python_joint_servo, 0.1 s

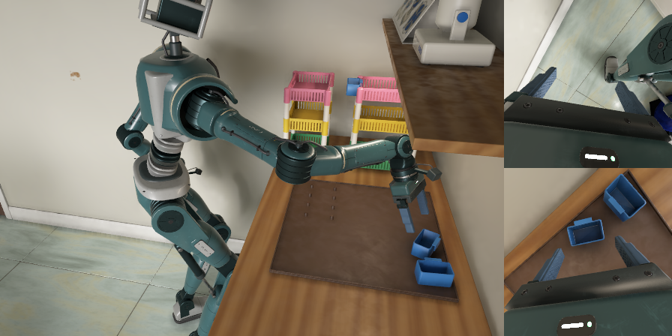R joints 67 66 -70 72 -122 77 70, 526 -574 900, 19 -37 -91, -88 -48 1, 95. L joints -41 1 21 85 -147 40 -50, 75 338 497, 19 -6 -98, -19 -98 3, 110. Torso joints 388. Base. Camera -188 -1216 1554, 30 81 -50, 93 -36 -2
right.servo_j([1.169, 1.144, -1.220, 1.256, -2.129, 1.351, 1.215])
right.gripper.move(0.095)
left.servo_j([-0.723, 0.024, 0.366, 1.475, -2.559, 0.703, -0.865])
left.gripper.move(0.110)
torso.move(0.388)
base.move(0.000, 0.000, 0.000)

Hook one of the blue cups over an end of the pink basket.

right.servo_j([1.157, 1.123, -1.220, 1.207, -2.123, 1.324, 1.194])
left.servo_j([-0.723, 0.024, 0.366, 1.476, -2.561, 0.704, -0.864])
